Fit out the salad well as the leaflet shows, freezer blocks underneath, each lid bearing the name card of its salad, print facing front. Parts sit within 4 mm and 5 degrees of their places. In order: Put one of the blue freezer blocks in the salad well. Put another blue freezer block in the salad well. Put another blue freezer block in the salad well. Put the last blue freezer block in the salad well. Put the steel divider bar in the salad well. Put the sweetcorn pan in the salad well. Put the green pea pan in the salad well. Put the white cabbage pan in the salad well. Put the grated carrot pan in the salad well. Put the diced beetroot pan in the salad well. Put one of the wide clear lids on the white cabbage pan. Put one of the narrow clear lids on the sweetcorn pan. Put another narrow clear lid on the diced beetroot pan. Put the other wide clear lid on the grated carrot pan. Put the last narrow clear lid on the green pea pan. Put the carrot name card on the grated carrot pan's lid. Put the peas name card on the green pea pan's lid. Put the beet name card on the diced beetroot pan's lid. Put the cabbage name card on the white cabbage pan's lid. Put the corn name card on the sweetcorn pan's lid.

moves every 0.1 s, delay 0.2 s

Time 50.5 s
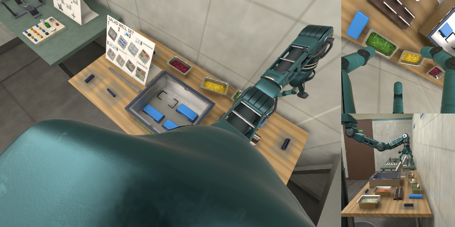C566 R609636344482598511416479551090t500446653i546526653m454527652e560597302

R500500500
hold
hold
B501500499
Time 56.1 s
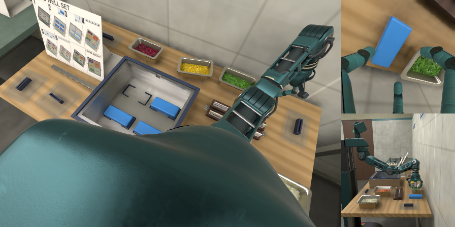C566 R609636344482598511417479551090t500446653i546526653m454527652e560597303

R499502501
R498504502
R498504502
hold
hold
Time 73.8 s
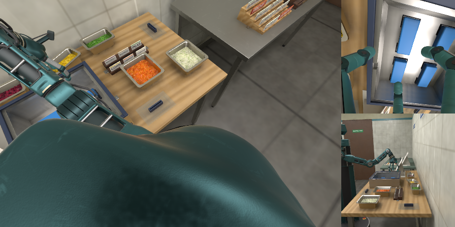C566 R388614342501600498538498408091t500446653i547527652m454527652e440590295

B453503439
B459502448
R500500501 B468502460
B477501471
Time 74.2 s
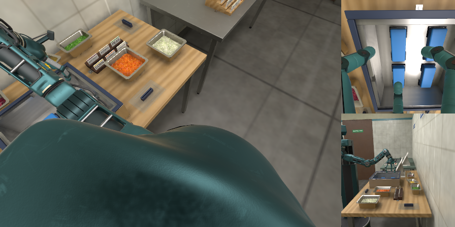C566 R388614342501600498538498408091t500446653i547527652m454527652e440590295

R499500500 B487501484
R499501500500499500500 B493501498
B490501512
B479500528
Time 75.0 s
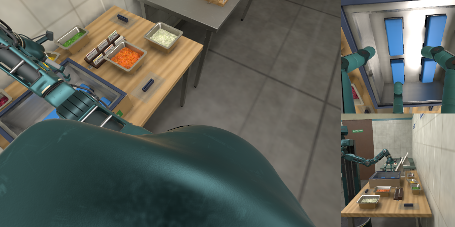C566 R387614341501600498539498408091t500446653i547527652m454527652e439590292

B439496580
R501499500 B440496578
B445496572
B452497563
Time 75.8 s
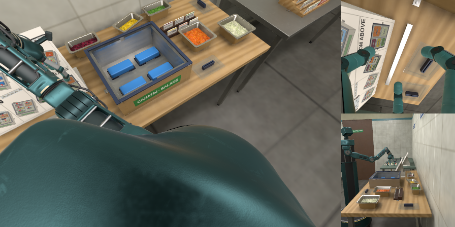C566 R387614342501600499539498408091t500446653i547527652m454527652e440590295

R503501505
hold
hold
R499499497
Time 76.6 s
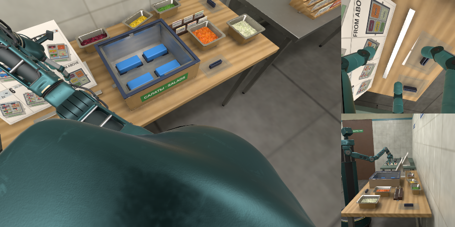C566 R387614342501600498539498408091t500446653i547527652m454527652e440590294

hold
R494506494501498500500t500504500i497498500m504498500
R487514488502495501500t500505500i496498500m505497500
R481527482502492501500t500505500i496498500
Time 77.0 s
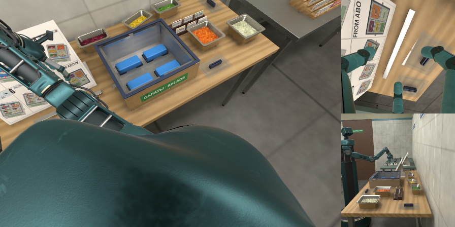C566 R387614342501600498539498408091t500446653i547527652m454527652e440590294

R479535480503491502500t500505500i496498500m504497500
R481542482502493502500t500505500i496498500m504498500
R487542487502495501500i496497500
R494535493501497501500t500503500i495497500m505497500
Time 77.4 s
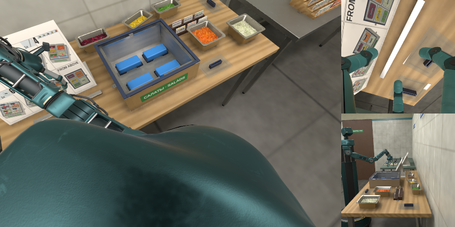C566 R380624336500600501548501412080t500452653i543525652m458524652e439596289

R497524497t500501500i498499500m501499500
R499511499
R500504499
hold
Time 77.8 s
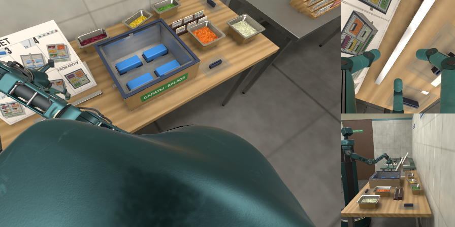C566 R377638332498600503552503415071t500456653i538522653m463522652e441602285

hold
R501507501
R501516501
R501527501
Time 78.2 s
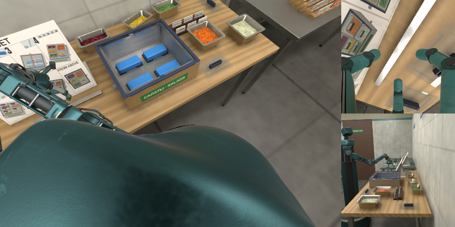C566 R376639332498600503552504415072t500456653i538522653m462522652e441603284

R501531502
R501532501
R500527500
R500520500
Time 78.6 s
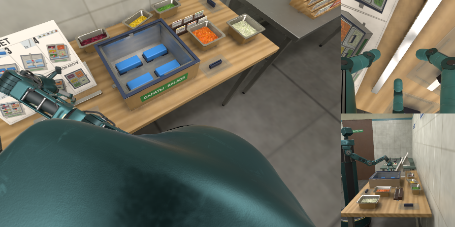C566 R377648332498600503552503415072t500456653i538522653m462522652e443606284

R500514500
R500507500
hold
hold
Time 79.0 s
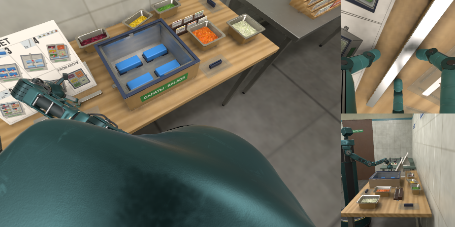C566 R377657332498600503552503415072t500456653i538522653m462522652e444608283

Rt500506500i495497500m505497500
Rt500511500i490494500m509495500
Rt500512500m510494500
Rt500512500i490494500m510494500
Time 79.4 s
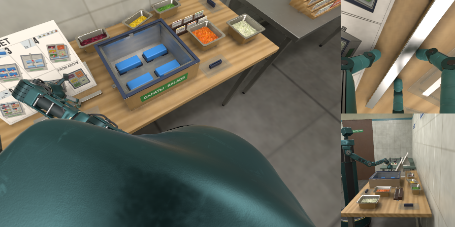C566 R377657333498600503552503415068t500459653i537522652m463521652e444608283

Rt500512500i490494500m510494500
Rt500512500i490494500m510494500
Ri490494500m510494500
Rt500503500i491495500m506496500
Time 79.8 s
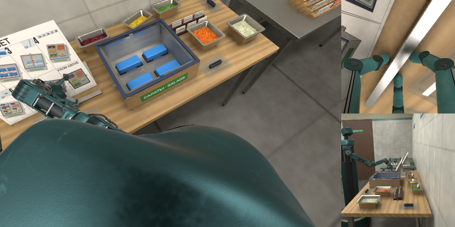C566 R377657332498600503552503415040t500474653i526515653m475515652e444608283

Rt500506497i494497497m506497497
Rt500513494i489493493m511493493
R500502501t500518491i485491490m516490490
Ri486491492m514491492
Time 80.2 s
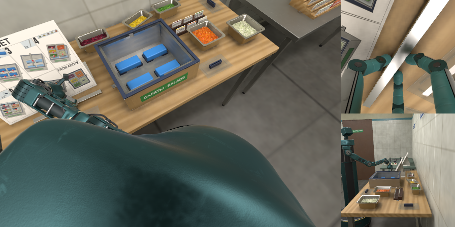C566 R377657332498600503552503415029t500477653i520512652m480511652e444608283

Rt500516492i488492494m512492494
Ri490493495m510493494
R500496500i491493496m509493495
R500489500i492493496m509492495
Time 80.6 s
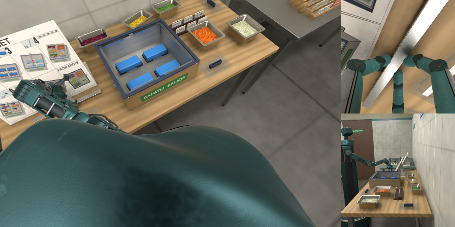C566 R377658333498600503552504415025t500477653i517510650m484510650e444608283

R500476500i492493495m508492495
R500463500i493492495m508492495
R500452500i493492495m508491495
R500446500t500518492i493491495m507491495
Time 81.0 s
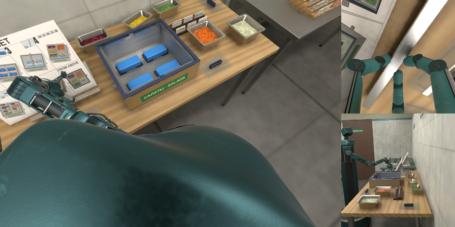C566 R377652332498600503552504415024t500476653i517510650m484509650e444607283

R499442500i494491496m507490495
R500442500500500499500i494491496m507490495
R501442501500501499500i494490496m506490495
R503443504500502500500i495490496m506489496
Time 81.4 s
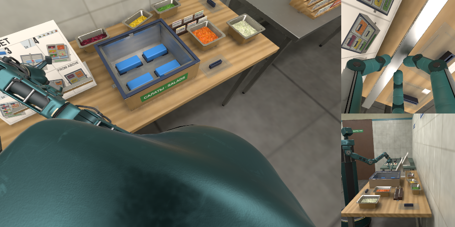C566 R377630333498600503552504415024t500476653i517510650m484509650e441601285

R508445512500506500500i495490496m506489496
R516452521500510500500i495490496m505489496
R523460530501515500500i496490496m505489496
R528468536501518500500i496490496m505489495
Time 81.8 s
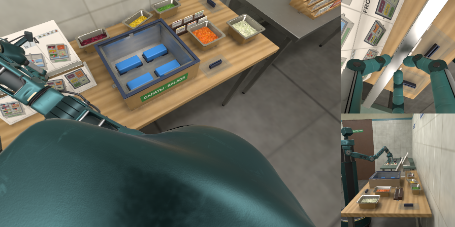C566 R379607336498600503547504412024t500476653i517510650m484509650e436588289

R532475537501519500500i496489496m504489495
R533481536501519500500i497489496m504488495
R535486534501519500500t500519491i497489496m504488496
R536488533501519500500i497489496m503488496
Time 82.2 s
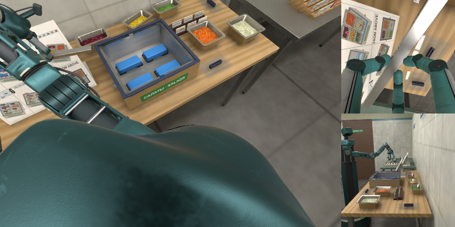C566 R391595350499600505524505403024t500476653i517510650m484509650e438578297

R537491532501519500500i498489497m503488496
R538493531502519500500i498489497m503488496
R539494529502519500500i498489497m503488496
R540495527501520499500i498489497m503488496
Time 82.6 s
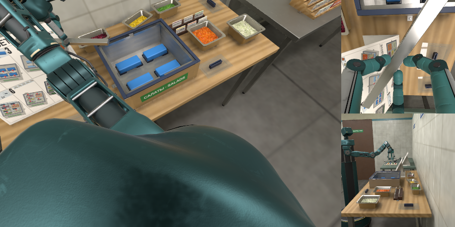C566 R405591363500600506497506400025t500476652i517510650m484509650e443573305

R541496525501520499500i498489497m503488496
R542497523501519499500i498489497m503488497
R542498521501519500500i498489497m503488497
R543499520501519500500i498489497m503488497
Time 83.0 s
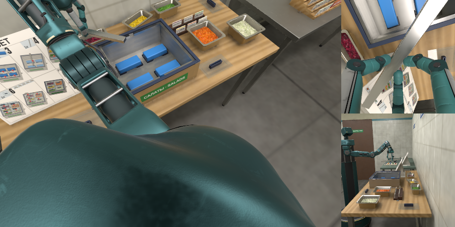C566 R422589374503600507470508405025t500476652i517510650m484509650e449571312

R543502518501519499500i498489497m503488496
R544504517501519499500i498489497m503488496
R544507515501519499500i498489497m503488496
R544509513501520499500i498489497m503488496
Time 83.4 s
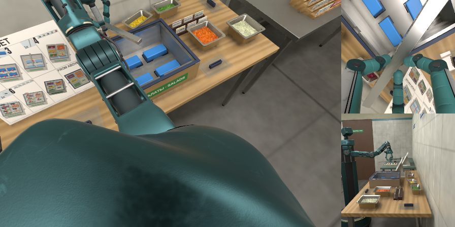C566 R439590382505600508445509417025t500477652i517510650m484509650e457571318

R544515511501519499500i498489497m503488496
R544523509501519499500i498489497m503488496
R538533507500516499500t500520490i498489497m503488496
R529543504500513499500i498489497m503488496
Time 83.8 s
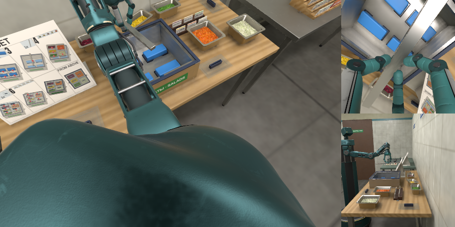C566 R457595388507599507425510435025t500477652i517510650m484509650e465573322

R517549502500508499500i498489497m503488496
R507549500i498489497m503488496
R501540500i498489497m503488496
R500529499i498489497m503488496
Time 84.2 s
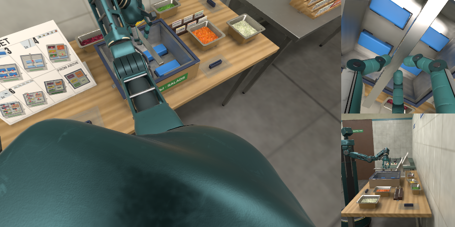C566 R468613389510599506415511448025t500477652i517510650m484510650e472584323

R500516500i498489497m503488496
R500507500i498489497m503488496
Ri498489497m503488496
Ri498489497m503488496
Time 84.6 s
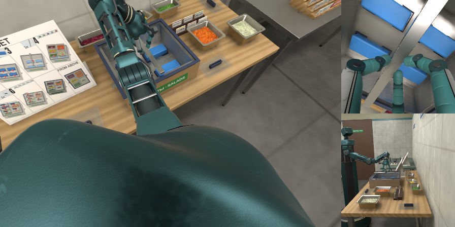C566 R468624389510599506416511448025t500477652i517510650m484510650e473592320

Ri498489497m503488496
Ri498489497m503488496
Ri498489497m503488496
R500498499i498489497m503488496
Ri498489497m503488496
Ri498489497m503488496
Ri498489497m503488496
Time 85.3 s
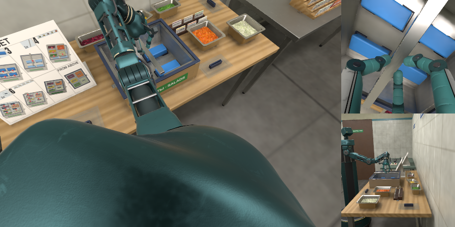C566 R468624389510599506416511448025t500477652i517510650m484510650e473592320

Ri498489497m503488496
Ri498489497m503488496
R500499500500500502500i498489497m503488496
R501499500499500505500i498489497m503488496
R501498501498500506500i498489497m503488496
R501498501498500507500i498489497m503488496
R501498501498500507500i498489497m503488496
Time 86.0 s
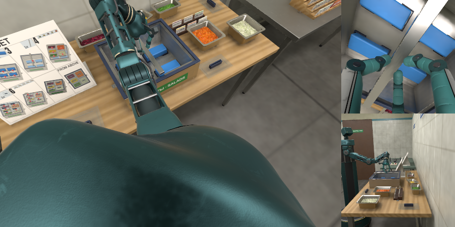C566 R468624389507600506415509448025t500477652i517510650m484510650e474592321

R501499500498500507500i498489497m503488496
R500498500498500507500i498489497m503488496
R500498500499500507500i498489497m503488496
R501499500499500506500i498489497m503488496
